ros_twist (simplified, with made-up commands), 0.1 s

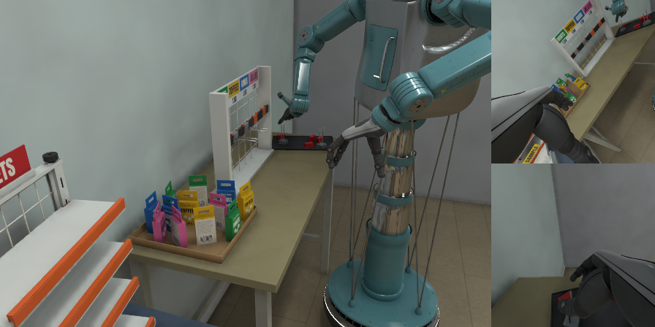R 310 -467 117, 47 -53 -71, -73 -68 3, 24, tips 15 19 124, 15 74 125, 6 43 74. L 358 441 286, 0 0 -100, -71 70 0, 96, tips 15 12 123, 21 -106 124, 4 -106 125. Base. Camera 751 1290 703, -13 -91 -40, -99 16 -4

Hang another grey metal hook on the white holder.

right_twist: {linear: {x: 0.006, y: -0.001, z: -0.165}, angular: {x: 0.00, y: 0.00, z: 0.00}}
right_gripper: {position: 0.024}
right_thumb: {thumb_x: 0.000, thumb_y: 0.000, thumb_z: 0.000}
right_index: {index_x: 0.000, index_y: 0.000, index_z: 0.000}
right_middle: {middle_x: 0.000, middle_y: 0.000, middle_z: 0.000}
left_twist: {linear: {x: 0.000, y: 0.000, z: 0.000}, angular: {x: 0.00, y: 0.00, z: 0.00}}
left_gripper: {position: 0.096}
left_thumb: {thumb_x: 0.000, thumb_y: 0.000, thumb_z: 0.000}
left_index: {index_x: 0.000, index_y: 0.000, index_z: 0.000}
left_middle: {middle_x: 0.000, middle_y: 0.000, middle_z: 0.000}
cmd_vel: {linear: {x: 0.000, y: 0.000}, angular: {z: 0.00}}
